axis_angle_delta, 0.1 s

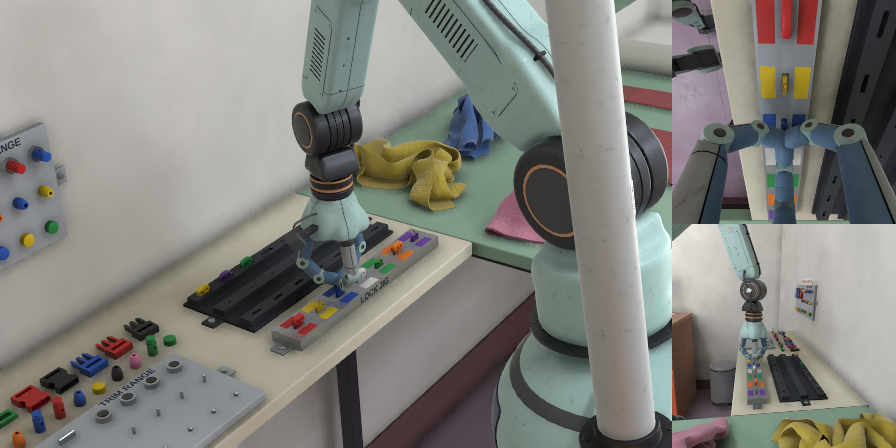R 353 -218 35, 1 0 -100, 69 -72 1, 0, tips 0 -5 130, 6 4 131, -6 4 131. Base. Camera -176 1067 855, 34 -82 -46, -94 -34 -7

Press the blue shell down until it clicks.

position: 0.0 0.0 -0.3; rotation: 0.39 0.91 -0.14 0.3; gripper: 1.8; thumb: 0.0 1.8 -1.3; index: -2.3 -1.3 -2.3; middle: 2.3 -1.3 -2.3
